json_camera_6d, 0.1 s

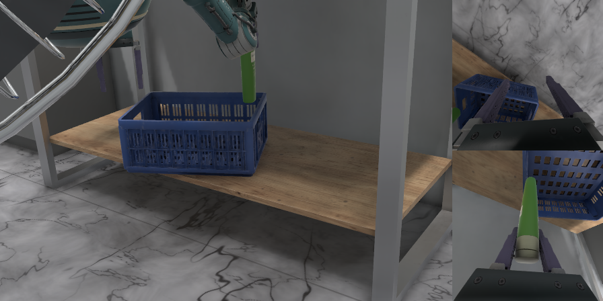R 62 -307 1599, 18 55 82, -97 -4 24, 38. L -260 -163 1398, 5 93 38, -99 10 -11, 80. Camera 682, -6 -93 -38
{"right": {"position": [0.062, -0.307, 1.599], "rotation": [-0.162, 0.836, -0.523, -0.970, -0.038, 0.240], "gripper": 0.038}, "left": {"position": [-0.260, -0.163, 1.398], "rotation": [0.136, 0.366, -0.921, -0.989, 0.101, -0.106], "gripper": 0.080}}

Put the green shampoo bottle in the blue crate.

{"right": {"position": [0.021, -0.299, 1.630], "rotation": [-0.135, 0.840, -0.525, -0.978, -0.028, 0.206], "gripper": 0.000}, "left": {"position": [-0.260, -0.163, 1.398], "rotation": [0.136, 0.365, -0.921, -0.989, 0.102, -0.105], "gripper": 0.080}}
